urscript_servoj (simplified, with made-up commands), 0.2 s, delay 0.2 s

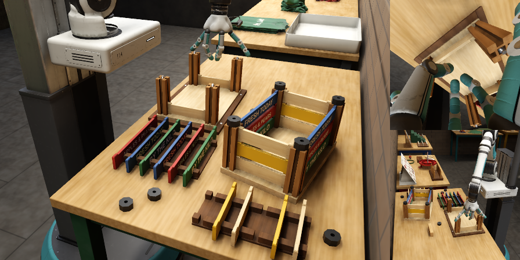R joints -54 24 119 -7 43 149, 326 335 144, 0 -14 -99, 1 -99 14, 20, tips 0 -18 147, 112 -36 129, 10 15 146, -11 15 146, -109 -35 133. Torso joints 723. Base. Camera 722 -842 558, -32 80 -51, 93 38 0
servoj([-0.9477, 0.4266, 2.0755, -0.1252, 0.7572, 2.6012])
rq_move(223)
set_thumb([0.000, -0.018, 0.147])
set_index([0.112, -0.036, 0.129])
set_middle([0.010, 0.015, 0.146])
set_ring([-0.011, 0.015, 0.146])
set_little([-0.109, -0.035, 0.133])
set_torso([0.723])
set_base([0.000, 0.000, 0.0000])

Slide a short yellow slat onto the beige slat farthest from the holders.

servoj([-0.7680, 0.2834, 2.1780, -0.1521, 0.7571, 2.2696])
set_index([0.112, -0.036, 0.130])
set_middle([0.010, 0.015, 0.147])
set_little([-0.112, -0.036, 0.129])
set_base([0.000, 0.000, -0.0001])
